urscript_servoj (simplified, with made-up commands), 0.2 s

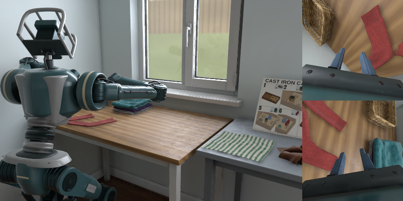R joints 79 48 -78 125 -116 61 -21, 456 -63 885, 46 49 -74, 84 3 55, 39. L joints 106 34 -103 125 67 -96 7, 444 151 885, 51 29 -81, -84 -4 -55, 41. Torso joints 263. Base. Camera -1012 -844 1291, 92 31 -24, 32 -95 -1
right: servoj([1.3826, 0.8461, -1.3568, 2.1860, -2.0173, 1.0641, -0.3580])
right: rq_move(166)
left: servoj([1.8524, 0.5918, -1.8060, 2.1755, 1.1681, -1.6829, 0.1169])
left: rq_move(160)
set_torso([0.263])
set_base([0.000, 0.000, 0.0000])

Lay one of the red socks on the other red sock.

right: servoj([1.3813, 0.8477, -1.3571, 2.1833, -2.0159, 1.0610, -0.3615])
left: servoj([1.8514, 0.5885, -1.8065, 2.1705, 1.1688, -1.6827, 0.1154])
set_base([-0.027, -0.007, 0.0875])
